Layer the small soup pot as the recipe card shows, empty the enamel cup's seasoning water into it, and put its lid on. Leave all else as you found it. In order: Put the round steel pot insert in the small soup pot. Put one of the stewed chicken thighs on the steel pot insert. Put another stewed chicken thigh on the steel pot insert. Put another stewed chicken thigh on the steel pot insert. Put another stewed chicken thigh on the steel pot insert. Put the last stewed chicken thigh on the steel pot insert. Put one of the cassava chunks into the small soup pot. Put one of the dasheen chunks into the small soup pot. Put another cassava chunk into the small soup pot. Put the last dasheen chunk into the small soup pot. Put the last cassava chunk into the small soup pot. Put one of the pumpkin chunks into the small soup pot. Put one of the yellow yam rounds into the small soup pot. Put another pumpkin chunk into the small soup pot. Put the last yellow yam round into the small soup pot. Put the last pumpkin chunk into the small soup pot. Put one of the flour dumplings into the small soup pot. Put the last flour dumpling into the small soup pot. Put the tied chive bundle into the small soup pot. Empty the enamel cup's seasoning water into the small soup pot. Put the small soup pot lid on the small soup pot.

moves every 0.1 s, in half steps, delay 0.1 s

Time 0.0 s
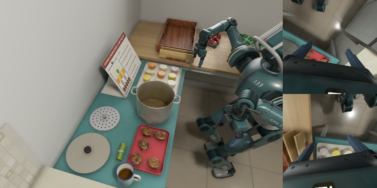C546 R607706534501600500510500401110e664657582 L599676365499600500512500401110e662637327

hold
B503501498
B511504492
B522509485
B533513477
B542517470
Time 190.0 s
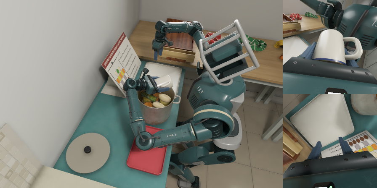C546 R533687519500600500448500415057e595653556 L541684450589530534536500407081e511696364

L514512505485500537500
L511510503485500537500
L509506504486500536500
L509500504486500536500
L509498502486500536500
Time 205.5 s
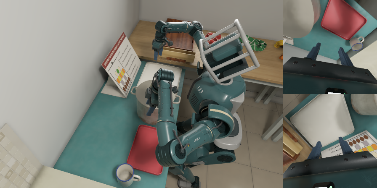C546 R533687519500600500448500415057e595653556 L514677397474597499501500400060e531647325

hold
hold
hold
hold
hold
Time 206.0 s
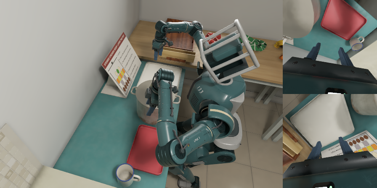C546 R533687519500600500448500415057e595653556 L514677397474597499501500400060e531647325

done
